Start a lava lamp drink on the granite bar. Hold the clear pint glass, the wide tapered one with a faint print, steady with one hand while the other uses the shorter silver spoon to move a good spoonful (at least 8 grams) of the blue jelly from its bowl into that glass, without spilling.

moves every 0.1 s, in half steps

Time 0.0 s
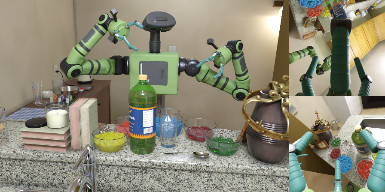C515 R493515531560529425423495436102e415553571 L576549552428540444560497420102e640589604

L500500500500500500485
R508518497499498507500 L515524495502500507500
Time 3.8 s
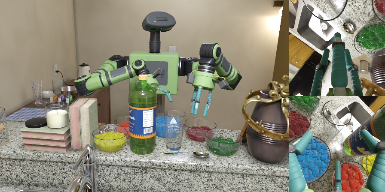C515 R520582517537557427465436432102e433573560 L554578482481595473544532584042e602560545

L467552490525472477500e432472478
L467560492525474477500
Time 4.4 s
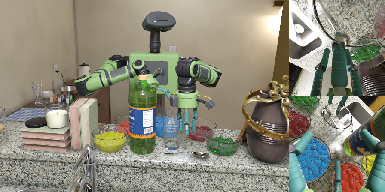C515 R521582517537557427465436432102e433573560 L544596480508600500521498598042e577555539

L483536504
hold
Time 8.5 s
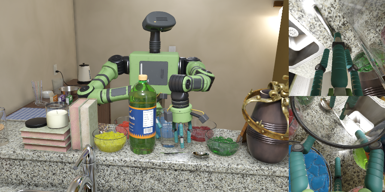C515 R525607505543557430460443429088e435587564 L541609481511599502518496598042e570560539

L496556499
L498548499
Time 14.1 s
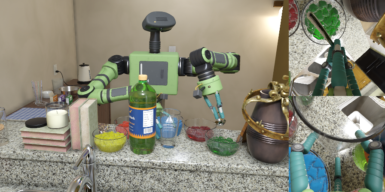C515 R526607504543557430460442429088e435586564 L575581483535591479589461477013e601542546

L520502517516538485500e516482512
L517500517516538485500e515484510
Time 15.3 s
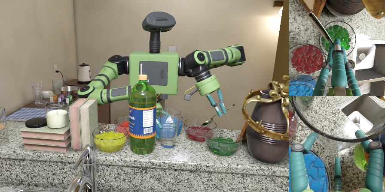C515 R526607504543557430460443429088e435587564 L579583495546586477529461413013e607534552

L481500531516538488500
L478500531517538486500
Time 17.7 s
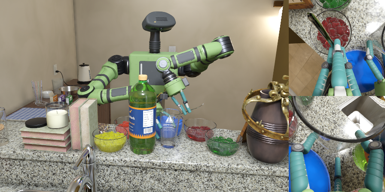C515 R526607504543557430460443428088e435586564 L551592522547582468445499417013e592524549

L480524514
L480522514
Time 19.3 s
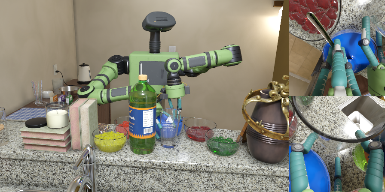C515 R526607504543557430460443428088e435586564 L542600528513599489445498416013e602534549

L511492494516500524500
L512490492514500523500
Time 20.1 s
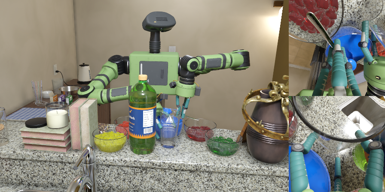C515 R526607504543557430460443429088e435586564 L546596526490599503446497416013e614539554

hold
hold
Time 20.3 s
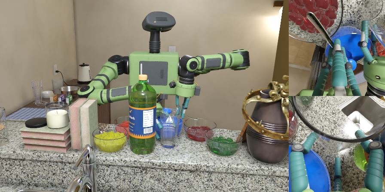C515 R526607504543557430460443429088e435586564 L546596526491600503446497416013e614539554

hold
hold
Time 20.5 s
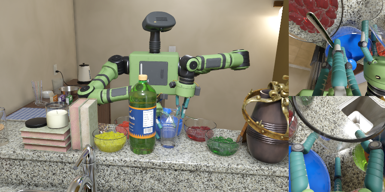C515 R526607504543557430460443429088e435586564 L546596526491600503446497416013e614539554

hold
hold
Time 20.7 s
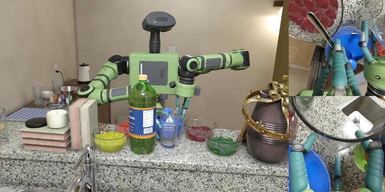C515 R526607504543557430460443429088e435586564 L546596526491600503446497416013e614539554

hold
hold
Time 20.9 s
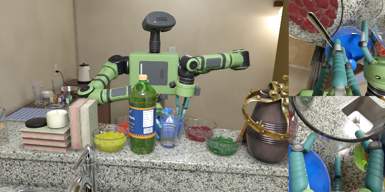C515 R526607504543557430460443429088e435586564 L546596526491600503446497416013e614539554

L515478492500496500500
L530452487500490500500
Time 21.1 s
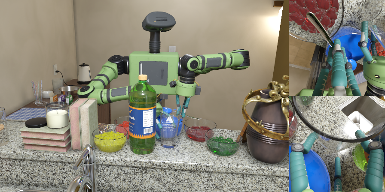C515 R526607504543557430460443429088e435586564 L546595526491600503446497416013e614539555

L534418495501478498500
L528400511501466498500e512454526
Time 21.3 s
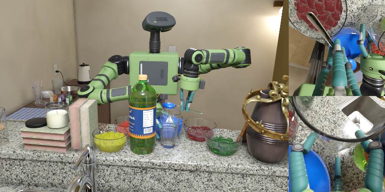C515 R526607504543557430460443428088e435586564 L550589524490600503451498413013e616537557

L516396519503460497500e503448524
L508406515503458497500
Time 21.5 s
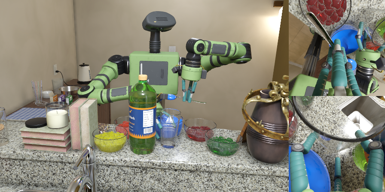C515 R526607504543557430460442429088e435586564 L552576527491600501466498406013e617532559

L498424506504458498500
L489438498505456497500
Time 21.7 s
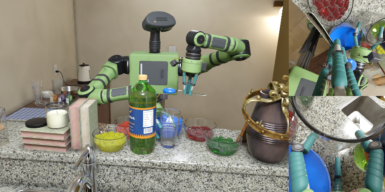C515 R526607504543557430460442429088e435586564 L552569527491600501479500402013e616528560

L478448492505456497500
L471454488505456497500
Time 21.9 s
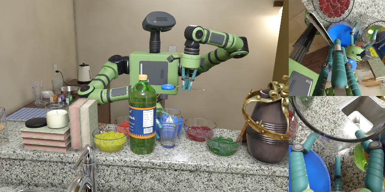C515 R526607504543557430460443429088e435586564 L549565526492600502494502400013e613525560

L468460485505456497500
L468466482506454500500
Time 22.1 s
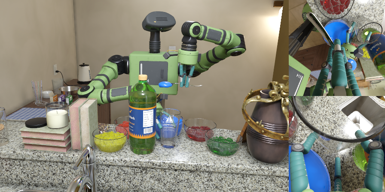C515 R526607504543557430460443429088e435586564 L546561525493600503509504400013e609522559

L472474484506454500500
L476480485506456500500e467476498
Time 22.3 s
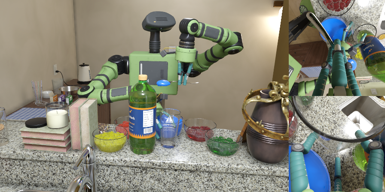C515 R526607504543557430460443429088e435586564 L544558523493600504524506403013e605520558

L482486487506456500500
L485490487506456500500
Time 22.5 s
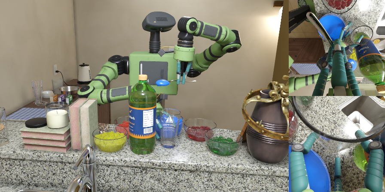C515 R526607504543557430460443429088e435587564 L542558522492600505534507406013e603518558

L489494488507456501500
L491496486507456501500
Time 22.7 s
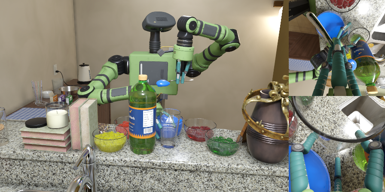C515 R526607504543557430460443429088e435587564 L541557521491599506550510414013e601517557

L493498486507456501500
L493498486507456501500
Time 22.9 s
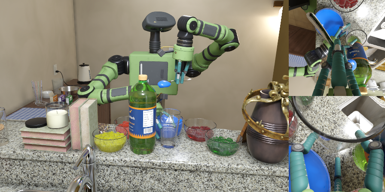C515 R526607504543557430460443429088e435587564 L540557520491599507559511420013e600517557

L494498489506456502500
L494498489506454502500
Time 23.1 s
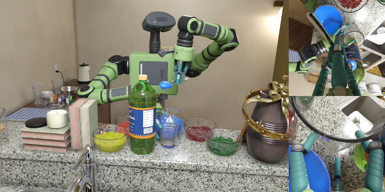C515 R526607504543557430460443428088e435586564 L540556519489599508572514432013e599517557

L494498489507454501500
L492496491507456501500
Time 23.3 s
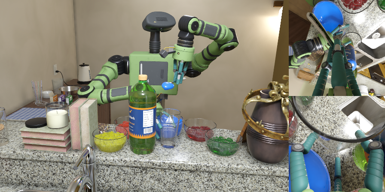C515 R526607504543557430460443429088e435586564 L539556517487599508582515445013e598516557

L491496492507456501500
L491494495509458502500
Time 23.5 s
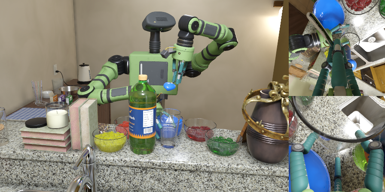C515 R526607504543557430460443428088e435586564 L538556517486599509589517457013e598516557

L490494496516462506500
L489492498524466513500e492504493
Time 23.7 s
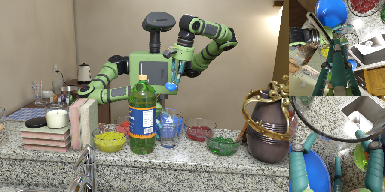C515 R526607504543557430460443429088e435587564 L537555517483598511592519466013e597516557

L486490498528470516500
L483488498528470519500
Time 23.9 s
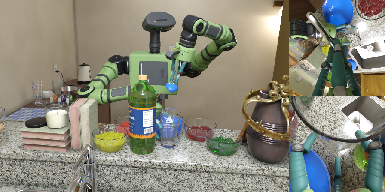C515 R526607504543557430460443429088e435586564 L536554516477596517594527478013e596516556

L482488500528470519500
L484488500530470518500
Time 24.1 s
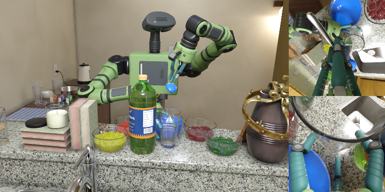C515 R526607504543557430460443428088e435586564 L534553516469592523594534490013e596518555

L486488501530470518500
L487488499530472518500
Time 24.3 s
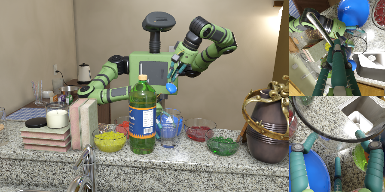C515 R526607504543557430460443428088e435586564 L533552516462588529592539503013e596520554

L487490497528470519500
L488494495528470519500
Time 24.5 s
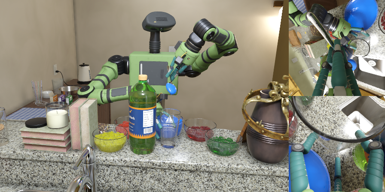C515 R526607504543557430460443428088e435586564 L532551516451581534587545519013e597522553

L491496495530470518500
L492498493530472518500
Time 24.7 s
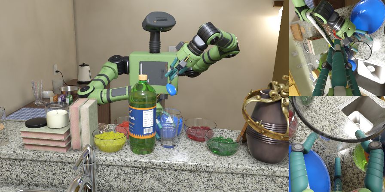C515 R526607504543557430460443428088e435586564 L531551516444574536582547531013e599524552

L492498491530470518500
L492500488528470519500
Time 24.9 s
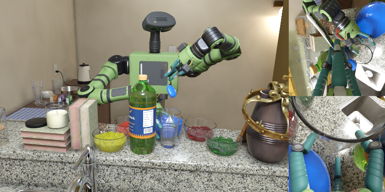C515 R526607504543557430460443428088e435586564 L530551515438569537578548541013e601526552

L492502488527470518500
L493502486528470516500
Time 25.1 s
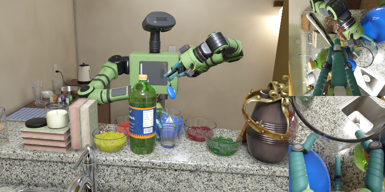C515 R526607504543557430460443428088e435586564 L529551514430562537570548552013e604529552

L493502486530470518500
L495504485530470518500
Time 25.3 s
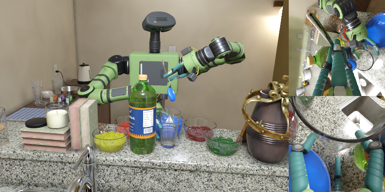C515 R526607504543557430460443428088e435586564 L528551512422552534560546566013e607531552

L495506485530470518500e531518511
L496506483530470518500e531520511
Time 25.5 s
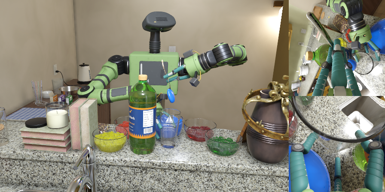C515 R526607504543557430460443428088e435586564 L528552511417546532553543573013e609534553

L499510483530470518500
L502516483527470518500
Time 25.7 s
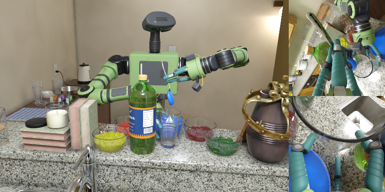C515 R526607504543557430460443428088e435586564 L528553510412538528543538582013e612536554

L503522481527470518500
L504526480530470518500
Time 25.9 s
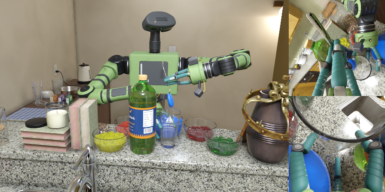C515 R526607504543557430460443428088e435586564 L528554508407531522532533589013e616539556

L506532481530470518500
L507536482530470518500
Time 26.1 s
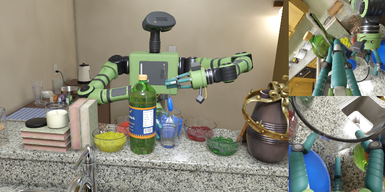C515 R526607504543557430460443428088e435586564 L528557506404524516522525594013e619542557

L506542484530470518500
L507550482530470518500
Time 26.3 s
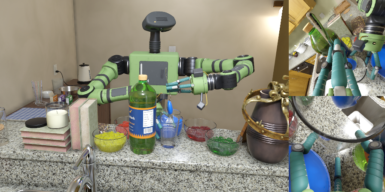C515 R526607504543557430460443428088e435586564 L529562504401515506508515599013e622546559

L509562484528470516500
L510566485525472517500
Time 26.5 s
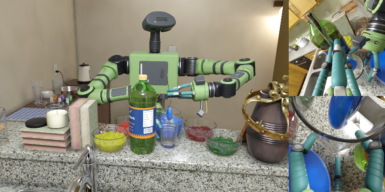C515 R526607504543557430460443428088e435586564 L530568503400509497498506600013e625550561

L508548491519482511500
L504524495509492505500
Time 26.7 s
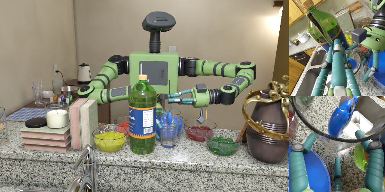C515 R526607504543557430460443428088e435586564 L531572502400506492492500600013e627555562

hold
hold
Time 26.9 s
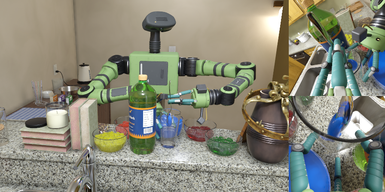C515 R526607504543557430460443429088e435586564 L531573502401506492492500600013e627555562

hold
hold
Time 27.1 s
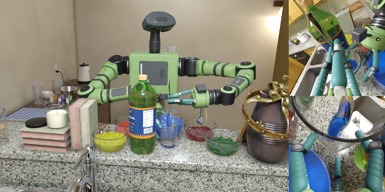C515 R526607504543557430460443429088e435586564 L531573502401506492492500600013e627555562

hold
hold
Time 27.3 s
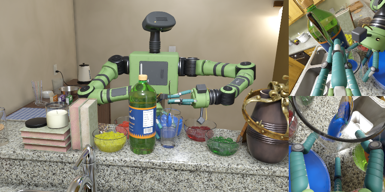C515 R526607504543557430460443429088e435586564 L531573502401506492492500600013e627555562

hold
hold
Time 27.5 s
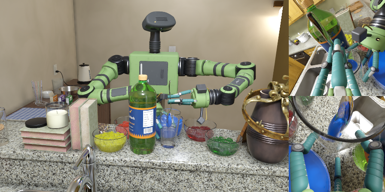C515 R526607504543557430460443429088e435586564 L531573502400506492492500600013e627555562

L507518501500500503500
L517534502499500504500
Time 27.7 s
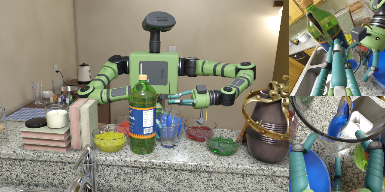C515 R526607504543557430460443429088e435586564 L531575502400506492492500600013e627555562

L527536502
L530522502
